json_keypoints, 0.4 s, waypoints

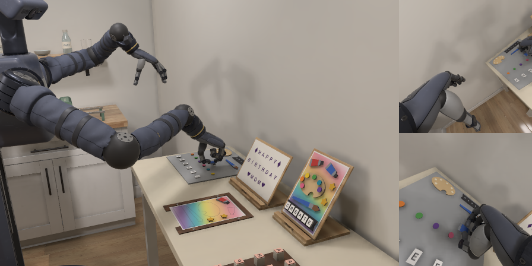R 643 -162 18, 0 0 -100, 100 5 0, 4, tips 18 32 107, 18 60 108, 7 44 64, -10 41 57, -21 41 52. L 498 168 280, 0 0 -100, -100 0 0, 96, tips 15 12 123, 21 -106 124, 4 -106 125, -13 -107 122, -28 -104 102. Camera 254 -1282 495, 28 91 -29, 95 -30 -4
{"right": {"points": [643.3, -161.6, 138.1, 631.3, -162.3, 18.1, 655.5, -161.1, 18.1], "thumb": [17.6, 32.4, 106.6], "index": [18.1, 59.6, 107.9], "middle": [6.7, 43.6, 64.0], "ring": [-9.6, 41.0, 57.4], "little": [-21.4, 40.8, 52.1]}, "left": {"points": [498.5, 168.2, 399.8, 440.4, 168.1, 279.8, 556.4, 168.1, 279.7], "thumb": [15.1, 12.0, 123.1], "index": [21.1, -105.7, 124.2], "middle": [4.0, -106.2, 125.3], "ring": [-12.5, -106.9, 121.6], "little": [-28.1, -104.4, 102.2]}}

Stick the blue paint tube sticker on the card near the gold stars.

{"right": {"points": [613.4, -237.1, 148.3, 603.6, -237.0, 28.3, 624.1, -237.8, 28.4], "thumb": [17.9, 38.2, 103.3], "index": [19.3, 52.7, 104.5], "middle": [6.7, 44.4, 62.7], "ring": [-10.1, 43.4, 55.4], "little": [-21.4, 41.5, 50.7]}, "left": {"points": [498.2, 167.8, 400.0, 440.1, 167.9, 280.0, 556.1, 167.9, 279.9]}}
